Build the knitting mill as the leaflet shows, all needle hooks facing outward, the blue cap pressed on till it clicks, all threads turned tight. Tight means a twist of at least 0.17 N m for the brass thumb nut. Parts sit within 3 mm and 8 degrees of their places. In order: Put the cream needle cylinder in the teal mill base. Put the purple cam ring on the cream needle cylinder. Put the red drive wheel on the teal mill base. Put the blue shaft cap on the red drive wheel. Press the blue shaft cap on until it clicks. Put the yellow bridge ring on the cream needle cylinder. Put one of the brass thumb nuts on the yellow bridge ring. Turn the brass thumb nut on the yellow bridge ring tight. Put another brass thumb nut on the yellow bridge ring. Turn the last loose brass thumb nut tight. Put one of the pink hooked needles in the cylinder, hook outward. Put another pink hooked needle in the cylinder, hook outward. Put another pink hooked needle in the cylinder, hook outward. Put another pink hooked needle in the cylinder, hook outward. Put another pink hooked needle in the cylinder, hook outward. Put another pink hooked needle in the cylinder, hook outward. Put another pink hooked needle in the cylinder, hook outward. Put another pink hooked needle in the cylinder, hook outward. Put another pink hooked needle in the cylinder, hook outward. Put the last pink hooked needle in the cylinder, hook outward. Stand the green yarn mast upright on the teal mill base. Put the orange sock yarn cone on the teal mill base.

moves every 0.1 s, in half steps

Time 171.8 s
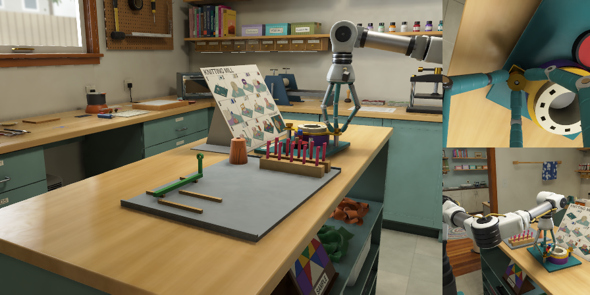C513 R596560574499600502419498559022t500482699i517509700m486508700e682502550

Rt500503499i494496498m505497498
Rt500509497i485492495m511493495
Ri487493495
Rt500510497i486493495m513493495
Rt500510497i486493495m514492495
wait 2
R501496498500542500500
R499496497500582500500
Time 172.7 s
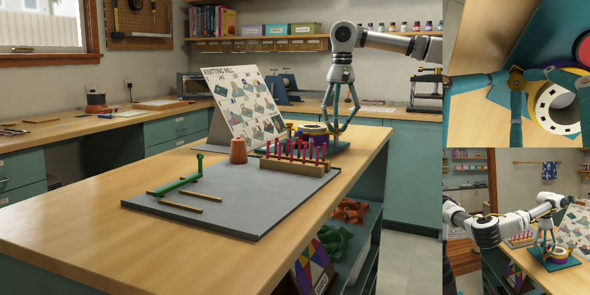C513 R596560574499600502421498561019t500484699i515508699m487508699e681503550

R499498497500618500500
R499498497500628500500i485494495
R501496498500632500500
R501496498500632500500
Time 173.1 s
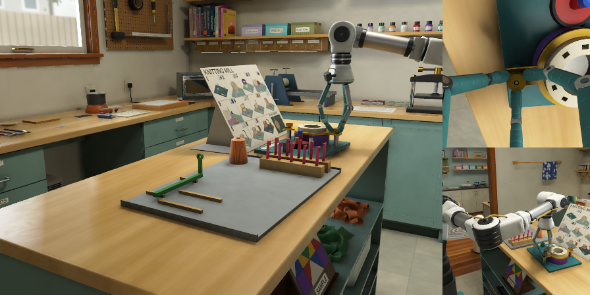C513 R596560574501600501477499597019t500484699i515507699m487508699e680504551

R501496498500632500500
R501496498501632498500
R501498498501632498500
R501498498501632498500i484495495
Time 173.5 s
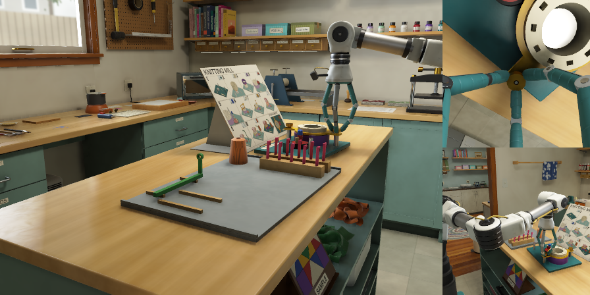C513 R596560574502600500549499587019t500484699i515507699m487507699e679505551

R501496498502634501500
R501496498502630501500
R501496498502620501500t500511496m515491494
R501498498500606500500t500512496i483493494m517490493
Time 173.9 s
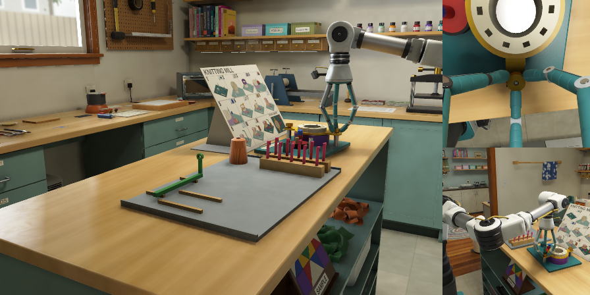C513 R596560574502600499595499532019t500484699i514508699m486507699e679505551

R501498498500596500500t500510496i486495495m514492494
R501496498500590500500t500510497
R503496499500588500500
R503496499500588500500
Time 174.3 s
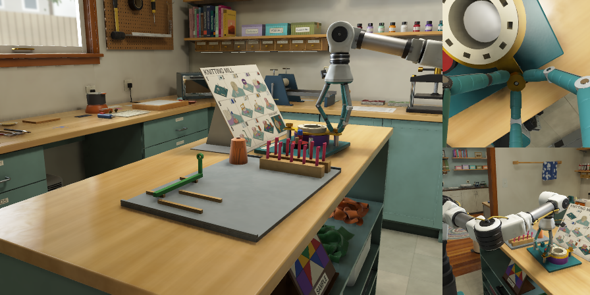C513 R596560574501600498599498486019t500484698i514508699m486507699e679505551

R504496497500590500500
R502496496500590500500i485494495m516491494
R502496496501590498500t500512496i483493494m518490493
R502496496501588498500t500514496i481492493m520489492
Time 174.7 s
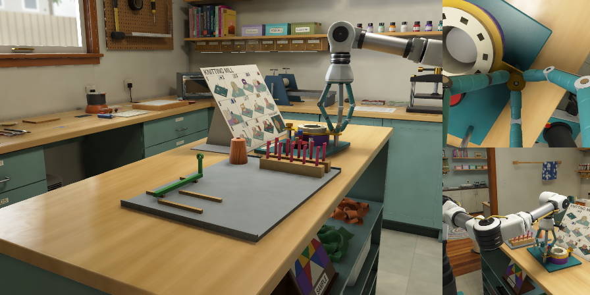C513 R596560574500600498576498435019t500484698i514508699m486508699e680505551

R502496496500588500500t499512496i483493494m518490493
R502496496500588500500t499509497i485496495m514491494
R504496497500588500500t499510497i482495494m516488493
R502498496500590500500t499512496i480495493m517485492
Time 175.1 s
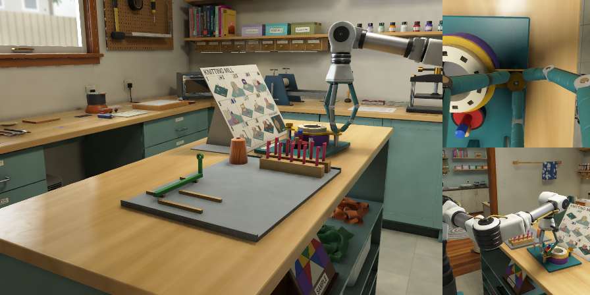C513 R596560574500600498541498409019t500485698i515507699m488510699e680504551

R501496498500590500500t499514495i478494492m518483491
R501496498500590500500
R504496497500588500500i478495492m517482491
R504496497500586500500m515480491
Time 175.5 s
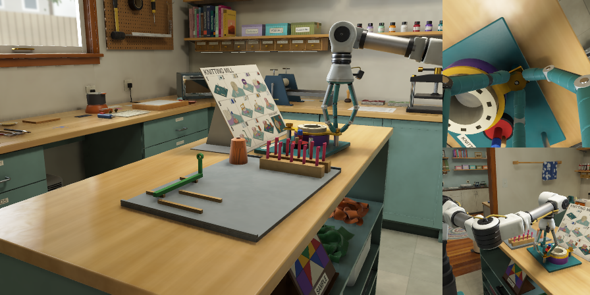C513 R596560574499600498486498401018t500485698i515506699m490512699e681503550

R504496497500572500500m513479492
R502496496500554500500i478497493m512478492
R502496496501540498500
R502496496500496500500i478499493m511475492
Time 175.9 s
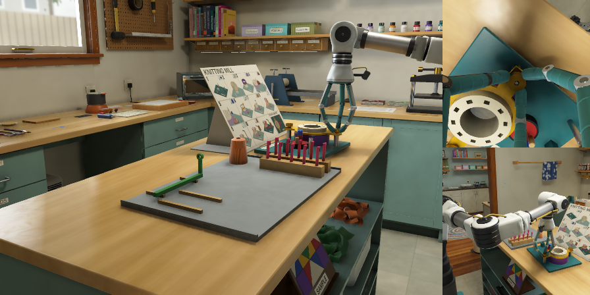C513 R596560574498600499453498412018t500484698i514505699m491513699e682503550

Rt500515495i479501493m510474491
hold
Ri481502494m512473491
hold
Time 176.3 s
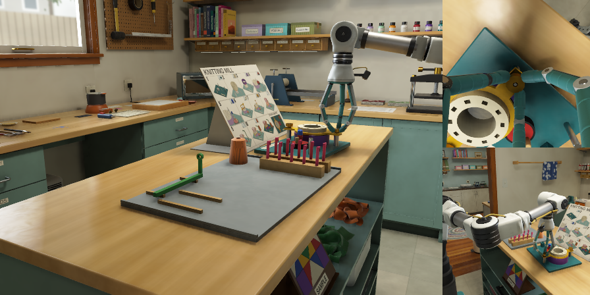C513 R596560574498600498459498409018t500484698i511507698m488512699e682503550

R501498498500500500500
hold
Ri484500495m513474491
hold
R501498498
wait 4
Rt500508498i493499498m508489496
Rt500499500i500499500m500500501
Ri501500500m499500500
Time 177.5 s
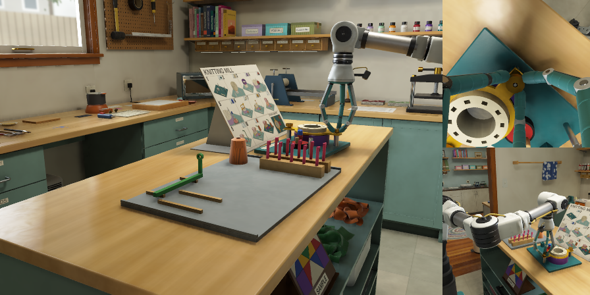C513 R596560574498600498459498409020t500483698i512508699m487514700e682502550

Rt500498500i501501500m498500500
Rt500498500i501502500
Rt500497500i502502500m497500500
Rt500498500m497500500
Rt500500499
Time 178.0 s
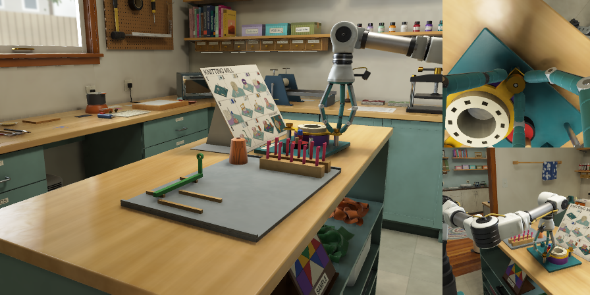C513 R596560574498600498459498409026t500480698i514511699m484514700e682502550

Rt500501500i503501500m498500500
Rt500499501i504501501m498498500
R499486497t500501502i499497501m503494500
R496468498502498501500t500502501
R479452484502490501500t500504500m504496500
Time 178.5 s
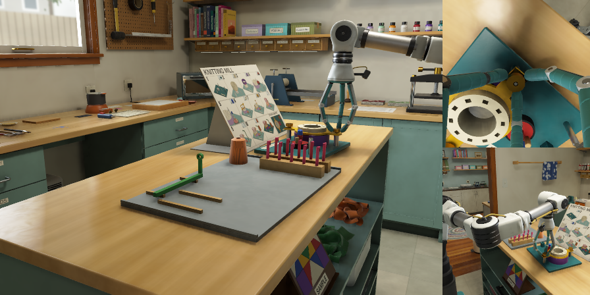C513 R596559574498600498459498409024t500481700i515509700m484510700e682503550

R453446460502480501500t500502499i497498498m503497498
R425452432502466501500t500509497i490494496m510494496
R403468413502452501500t500513496i484491494m516491494e391554515
R392480403503442499500t500499501i501500501m500500501e388532512
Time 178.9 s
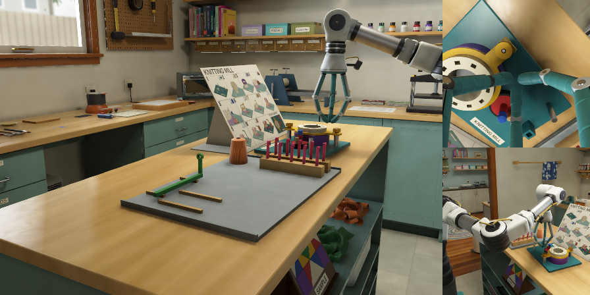C513 R586552566498600499474498403001t500491697i505503696m494503696e670511553

R390490400503436499500i508505504m492505504e390508508
R388492399503432499500i508505503m492505503e392492504
R390496400501430498500e394482501
R390496400500430500500e394470496
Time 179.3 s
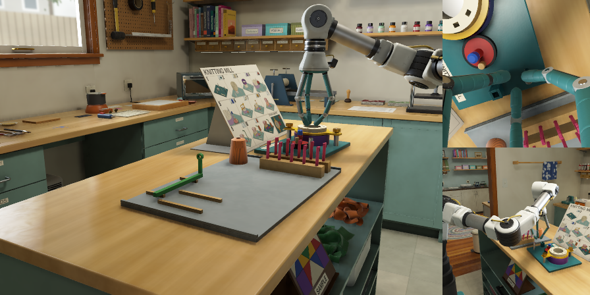C513 R570551552499600500507500400017t500485699i513507699m487507700e651511554

R390498400500434500500e398462492
R393498402502440501500e401460487
R398500406502448501500e399460481
R413504421502460501500e415468481
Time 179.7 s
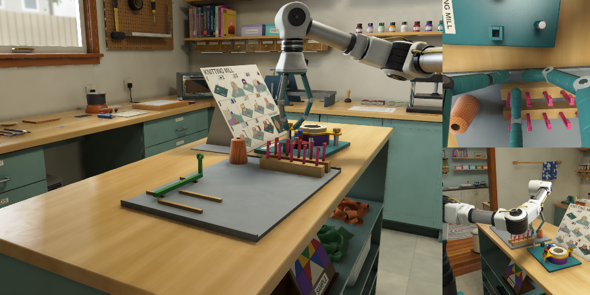C513 R550551535500600500546500411018t500484699i513507699m487508699e633505552

R437510443499474502500e445482485
R464510465499486502500
hold
R497502492
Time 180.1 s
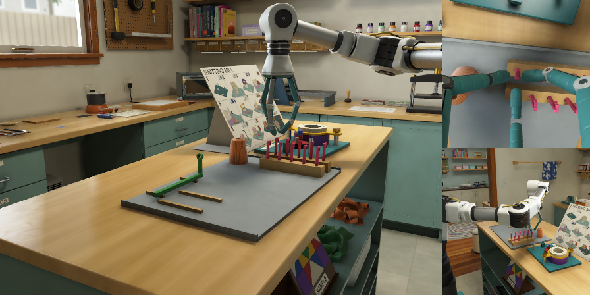C513 R541552528500600500556500417018t500484699i513507699m487508699e625502550

R500500496
hold
hold
R502510496500502500500
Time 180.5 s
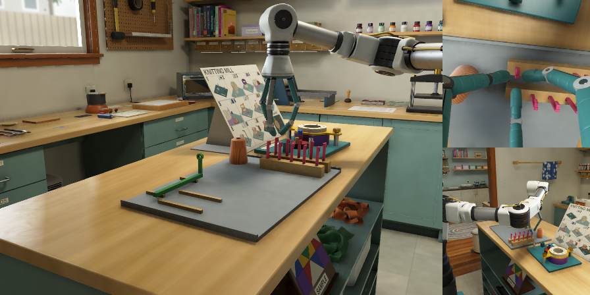C513 R541553527499600500556500417018t500484699i513507699m487508699e625503550

R504524497
R504534497
R504534497501502498500
R504522497
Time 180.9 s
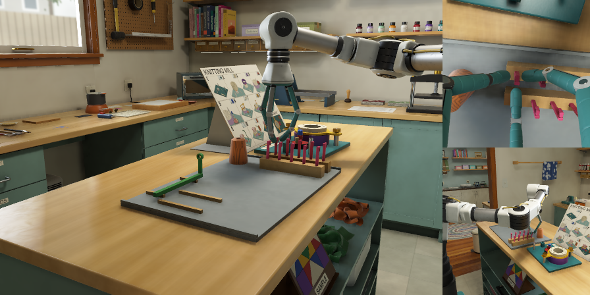C513 R541557528500600500555500417018t500484699i513507699m487508699e625504550

hold
R502502496
Rt500502500i498499500m502499500
Rt500504500i496498500m504498500
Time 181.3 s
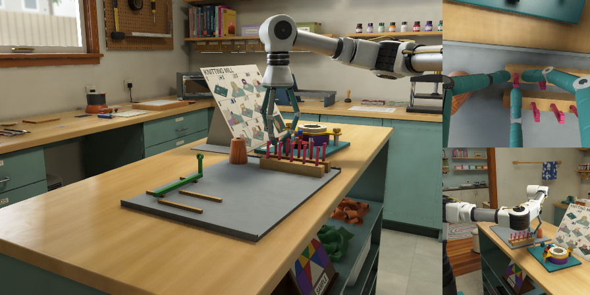C513 R542559527500600500555500416016t500485699i512507699m488507699e625505550

Rt500504500
Rt500504500i496498500m504497500
Rt500504500i496498500m504497500
Rt500504500i496498500m504497500
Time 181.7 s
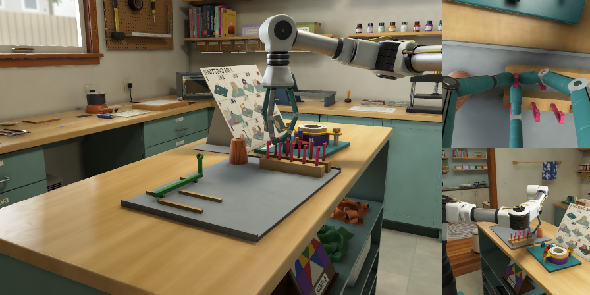C513 R542559527500600500555500416006t500490699i508505700m492504700e625505550

Rt500501500i500499500m501500500
Rt500503499i495497498m506497498
Rt500506498i491495496m509495496
Rt500506497
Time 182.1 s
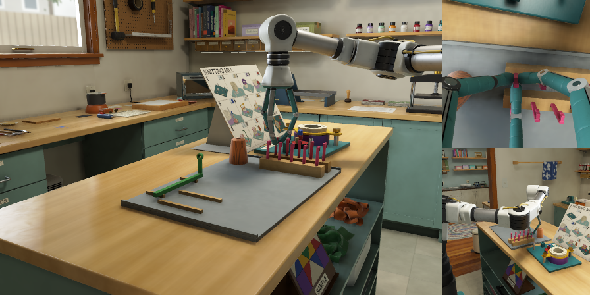C513 R542559527500600500555500416004t500491699i507504699m493504700e625505550

Rt500507497i491495496m509495496
hold
hold
R502478496t500506498
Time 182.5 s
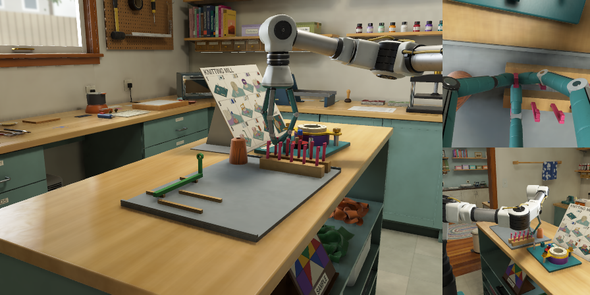C513 R542559527500600500555500416003t500492699i507504699m493504699e625505550

R503454499
R506418505
R517396520500502500500e510442503
R534396552501504498500e534426509
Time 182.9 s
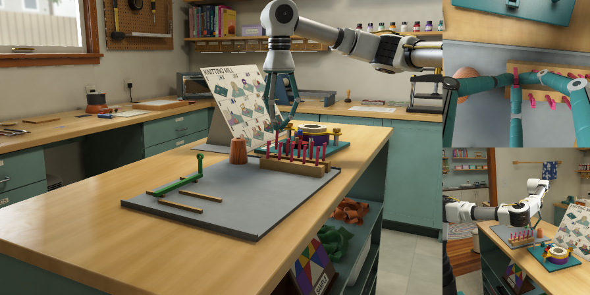C513 R542549529500600500555500416003t500492699i507504699m493504699e625501550

R555412585501506498500e562438514
R572444612502508496500e575464516
R581468626502510496500
R584488629503510495500
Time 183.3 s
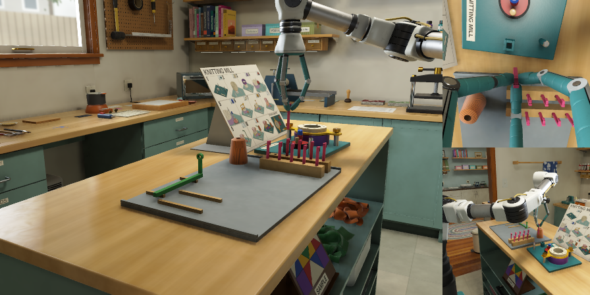C513 R554538547502600500551499414003t500492699i507504699m493504699e636493552

R584494629503510495500
R584496629505510496500
R584496629504510497500
R586496630505508496500
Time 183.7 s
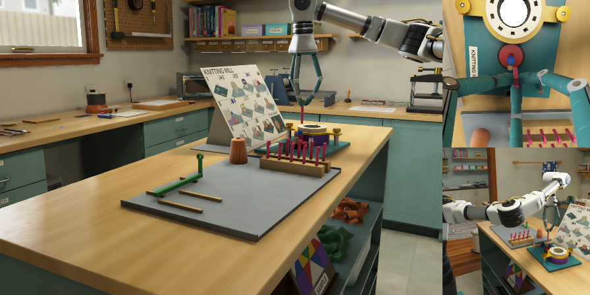C513 R568538569504600501546499411003t500492699i507504699m493504699e647493554

R586498630503508495500m508494496
R581500626504508497500
R577504617504506497500
R558514584
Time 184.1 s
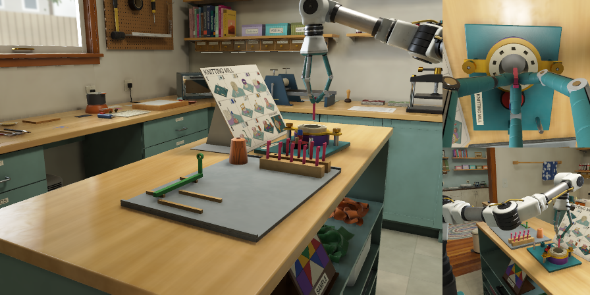C513 R581538590506600502542499409003t500491699i507504699m493503699e654494554

R535522550
R513520518
R504512505
hold
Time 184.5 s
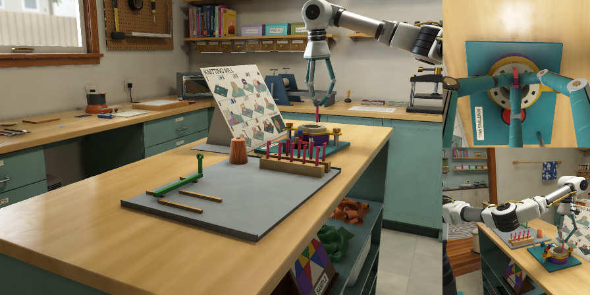C513 R584542595507600502542499409003t500491699i507504699m493503699e656495554

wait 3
R502496496500502500500
R502498496499500502500
R503500499496498507500
R504502500494496508500
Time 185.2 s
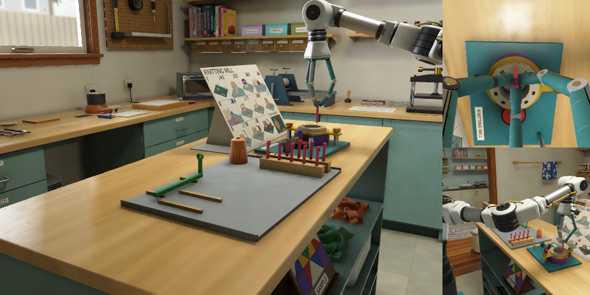C513 R584542595506600502542500409003t500491699i507504699m493503699e657495554

R504504500
R502506496
R500508496
R500508496
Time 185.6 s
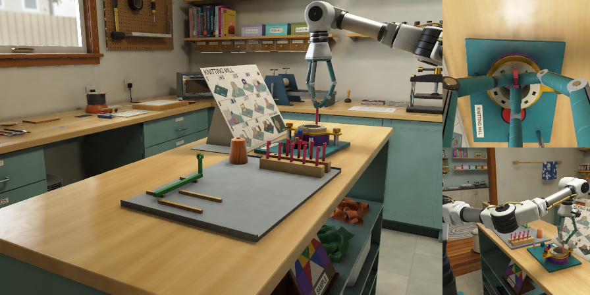C513 R584543595503600500543498410003t500491699i507504699m493503699e658496554

R502508496
R502510496
R502510496
R502510496
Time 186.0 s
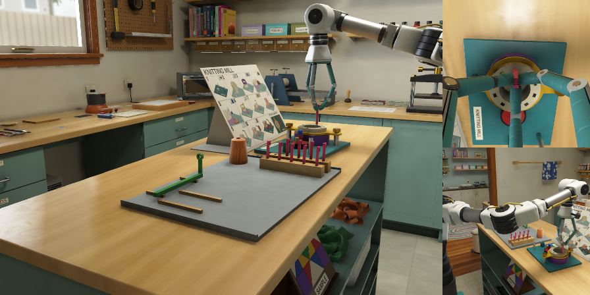C513 R584546595503600500543498410003t500491699i507504699m493503699e659496554

R502510496500502500500
R502510496
R502512496500504500500
R502512496
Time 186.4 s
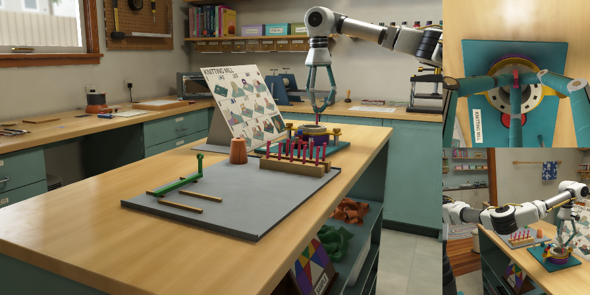C513 R584548595503600500542498409003t500491699i507504699m493503699e659497554

R502512496
R502510496502502501500
R502510496
R502510496500504500500
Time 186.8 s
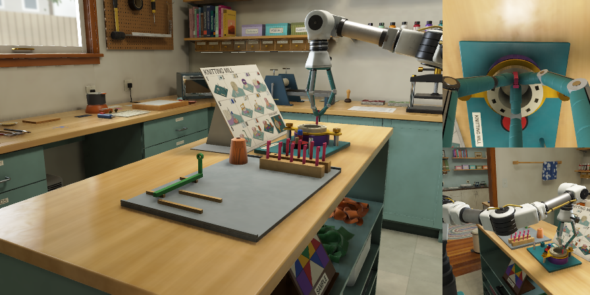C513 R585550595503600500541499409003t500491699i507504699m493503699e660498554

R502510496
R502508496
hold
R502500496
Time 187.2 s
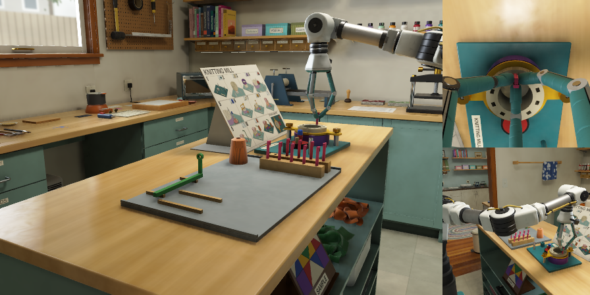C513 R585552595503600499540498408003t500491699i507504699m493503699e660498554

hold
R500498496
hold
Rt500504499i493497498m507496498
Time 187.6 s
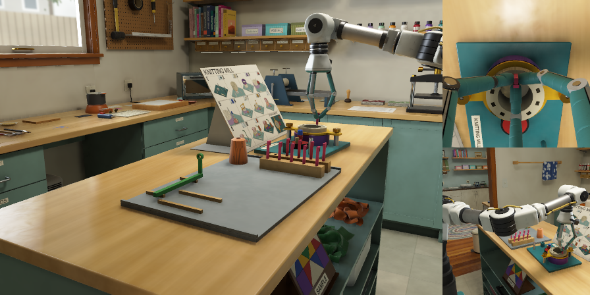C513 R585552595503600499540498408003t500491699i507504699m493503699e660498554

Rt500501499i498499499m502499499
Rt500499500i501500500m499500500
Rt500499500i501500500m499501500
Rt500498500i502501500m498501500
